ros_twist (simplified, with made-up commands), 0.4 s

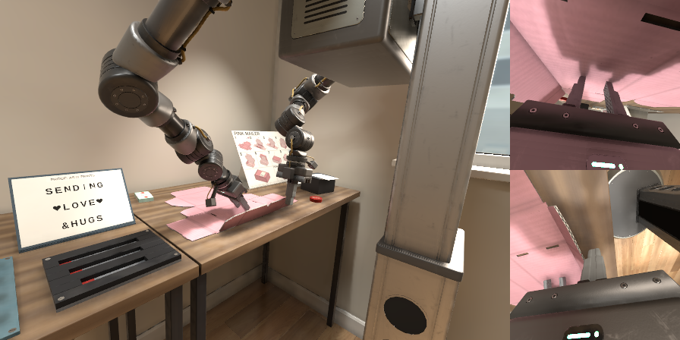R 264 -117 51, 0 15 -99, -100 3 0, 0. L 402 -30 18, -2 -65 -76, 100 -4 1, 35. Base. Camera -147 540 299, 64 -74 -19, -75 -66 5

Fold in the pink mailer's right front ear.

right_twist: {linear: {x: 0.055, y: -0.141, z: -0.042}, angular: {x: 0.03, y: -0.01, z: 0.00}}
right_gripper: {position: 0.000}
left_twist: {linear: {x: 0.000, y: 0.000, z: 0.000}, angular: {x: 0.00, y: 0.00, z: 0.00}}
left_gripper: {position: 0.035}
cmd_vel: {linear: {x: 0.000, y: 0.000}, angular: {z: 0.000}}
